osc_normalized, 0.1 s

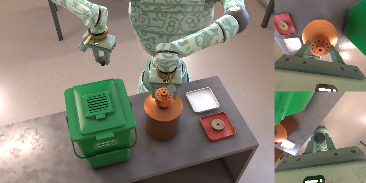R 423 -269 274, 0 1 -100, -31 -95 -1, 32. L 542 -26 217, 0 -1 -100, -1 -100 1, 67. Base. Camera 1278 -60 1131, -63 -6 -77, -6 100 -2

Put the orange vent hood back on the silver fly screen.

[0.000, 0.000, 0.000, 0.000, 0.000, 0.000, 0.60, 0.003, -0.001, -0.015, 0.000, 0.000, 0.000, -0.10, 0.000, 0.000, 0.000]
